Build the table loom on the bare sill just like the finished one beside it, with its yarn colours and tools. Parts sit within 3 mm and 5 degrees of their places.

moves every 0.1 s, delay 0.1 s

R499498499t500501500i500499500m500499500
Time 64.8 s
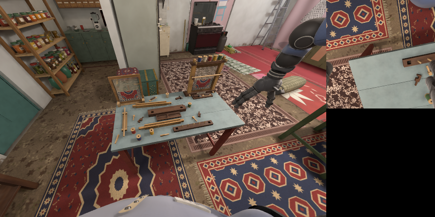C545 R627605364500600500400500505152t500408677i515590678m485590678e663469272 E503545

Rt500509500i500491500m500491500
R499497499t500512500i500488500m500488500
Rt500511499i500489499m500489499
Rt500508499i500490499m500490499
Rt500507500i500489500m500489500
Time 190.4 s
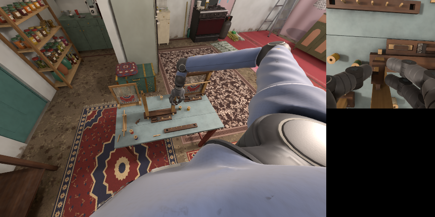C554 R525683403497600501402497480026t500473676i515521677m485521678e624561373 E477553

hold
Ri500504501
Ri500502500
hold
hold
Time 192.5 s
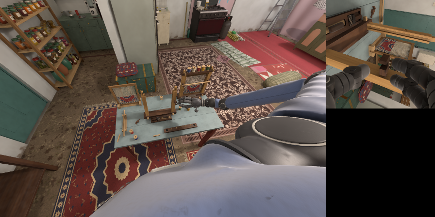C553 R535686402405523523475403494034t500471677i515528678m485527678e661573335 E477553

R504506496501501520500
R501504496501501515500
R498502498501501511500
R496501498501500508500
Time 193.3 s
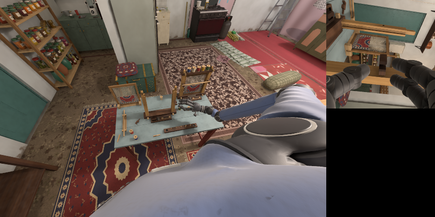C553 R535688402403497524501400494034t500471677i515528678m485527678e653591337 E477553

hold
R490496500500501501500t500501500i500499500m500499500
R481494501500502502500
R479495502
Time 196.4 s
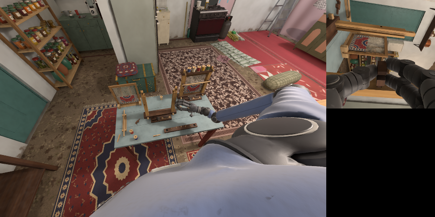C553 R527687399404495526503400494009t500485676i515517678m485516678e651593338 E477553

R500498492502501494500
R500496497502501486500
R500494498503500479500
R500492499504500474500
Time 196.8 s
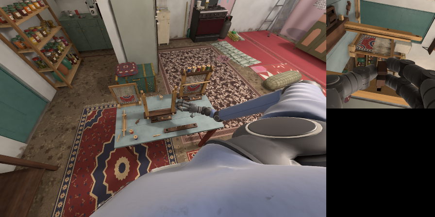C554 R527686397405513528484402490009t500485676i515517678m485516678e658580336 E477553

R499493498504500471500
R498492498504500470500
R498492498504500469500
R498493499503500469500
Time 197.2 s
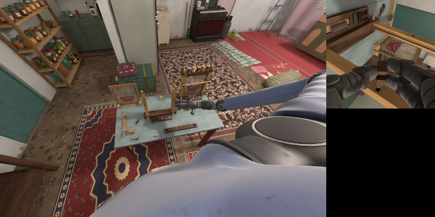C553 R527685397416545530449416484009t500485676i515517678m485516678e664567333 E477553

R496493499503500470500
R495494498504500470500e492493514
R494495498504501471500e484498524
R494495499504501470500
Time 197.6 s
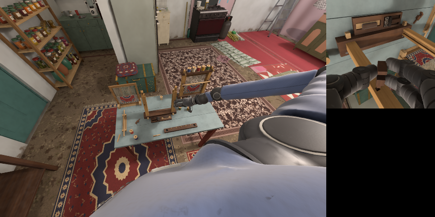C553 R527684396448577536415452479009t500485676i515517678m485516678e662561337 E477553

R493496498503501470500
R493496498503501474500
R494497499503501479500
R495498499502502484500
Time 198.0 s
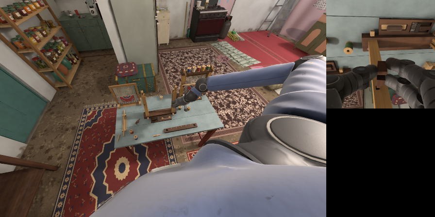C554 R526683396476588541404485478009t500485676i515517678m485516678e651564350 E477553

R496498498501502489500
R497500498500501494500
R498500498
hold
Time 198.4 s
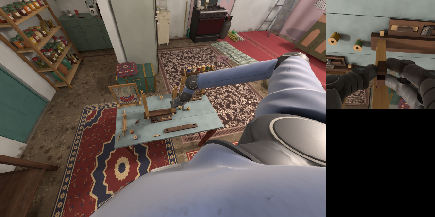C554 R526683396489590543402498478009t500485676i515517678m485516678e640566360 E477553

hold
hold
hold
hold
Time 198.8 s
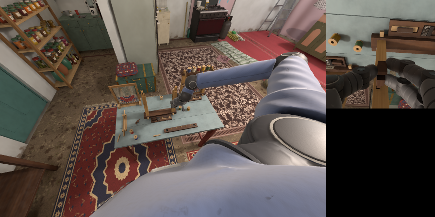C554 R526683396489590543402498479009t500485676i515517678m485516678e639566361 E477553

hold
R499499498
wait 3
R500499499
R501501500501499500500
R501502501502499500500
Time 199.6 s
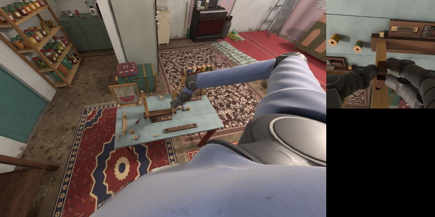C554 R526684396489590543402499478009t500485676i515517678m485516678e639567361 E477553

R501501502502499501500
R500500503
R499499504
R498498504
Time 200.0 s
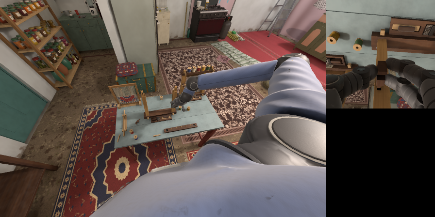C553 R526685398488589544403498477009t500485676i515517678m485516678e640567360 E477553

R498498504
R498498503
R498498503
R498498503
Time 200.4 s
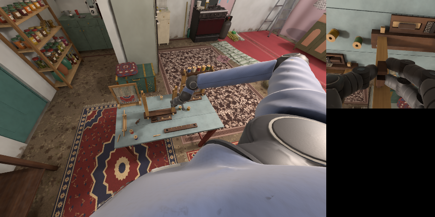C554 R526685400488589544403498477009t500485676i515517678m485516678e640567360 E477553

R498498504
R498498504
R498498504
R498498504e500497501
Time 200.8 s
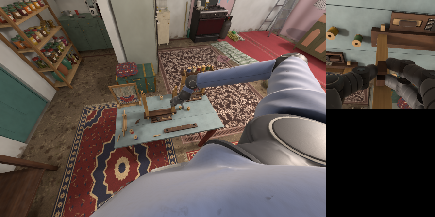C554 R525685403488589544403498477009t500485676i515517678m485516678e639567361 E477553

R498498504
R498498503
R499499503
R499499504
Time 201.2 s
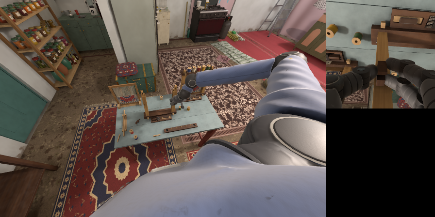C554 R525684405488589544403498477009t500485676i515517678m485516678e638566362 E477553

R498498504
hold
R499499498
R500499495
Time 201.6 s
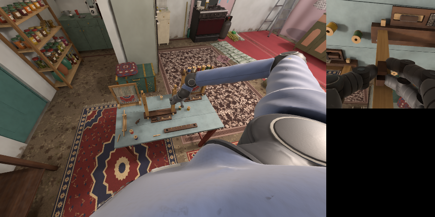C554 R525684406488589544403498477009t500485676i515517678m485516678e638566362 E477553

R501499494
hold
hold
R499498498
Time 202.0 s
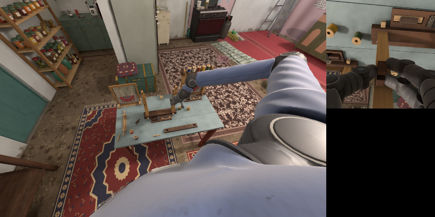C554 R525684405488589544403498477009t500485676i515517678m485516678e638566361 E477553

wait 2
Rt500505498i500496499m500495498
Rt500499500i500499500m500499500
Rt500499500i500502500m500502500
Rt500498500i500503500m500503500
Rt500497500i500504500m500504500
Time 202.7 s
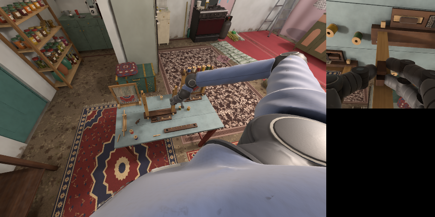C554 R525684405488589544403498477012t500483677i515517678m485517678e638566361 E477553

Rt500491500i500507500m500507500
Rt500492500i500505500
Rt500495500
hold
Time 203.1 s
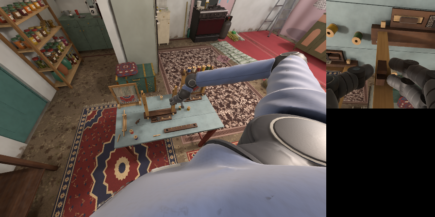C554 R525684405488589544403498477025t500476677i515523678m485523678e638566361 E477553

hold
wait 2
R501489493t500497500i500503500m500502500
R502479486500498499500
R504477474499492496500m500502500
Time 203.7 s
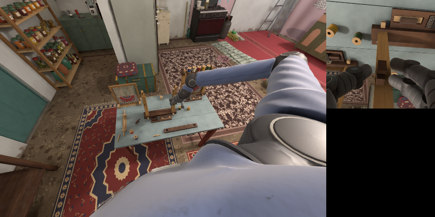C554 R525683404488589544403498477029t500474677i515525678m485525678e639566361 E477553

R503483465499486493500
R485498465498478489500e486498513
R465514470498471486500
R450524479498468485500
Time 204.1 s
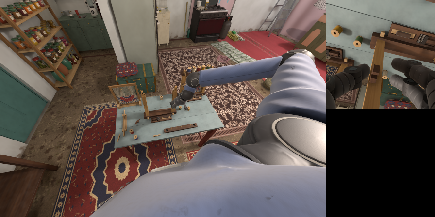C553 R524677391487590541410507457033t500471677i515527678m485527678e638564362 E477553

R444527484497468486500
R442526487497468487500e435517535
R443524487498469489500e436514530
R443524487498469490500
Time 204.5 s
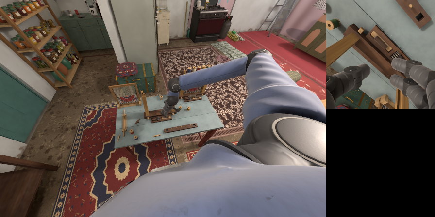C554 R502689383489594532444521420033t500471677i515527678m485527678e611572378 E477553

R444524488497470491500
R443525488497469491500
R443526489498468492500e438513512
R443526489498468493500e439511509
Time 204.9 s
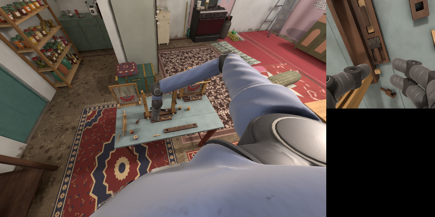C554 R477701378490597523491523403033t500471677i515527678m485527678e582579388 E477553

R444525489497469494500e441512505
R444525489497468494500
R445524492497467495500
R447522497497467496500
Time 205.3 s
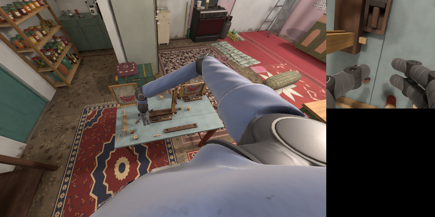C554 R453713374492599515540517410033t500471677i515527678m485527678e554584390 E477553

R452520505497467497500
R467513517498472498500
R483506524498479499500e481493500
R494505519499488500500e493494501
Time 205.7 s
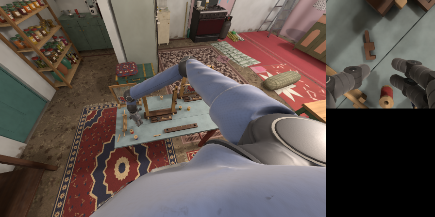C554 R433723378493600506581509441033t500471677i515527678m485527678e531584389 E477553

R498506511500494501500
R499504504
hold
hold
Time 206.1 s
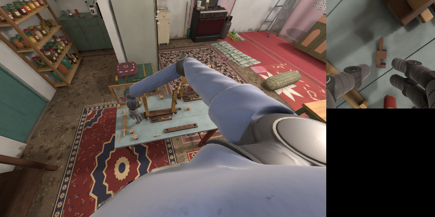C554 R431725382492600504585509449033t500471677i515527678m485527678e530584389 E477553

hold
R499512500
R499525501501500499500
R499527500
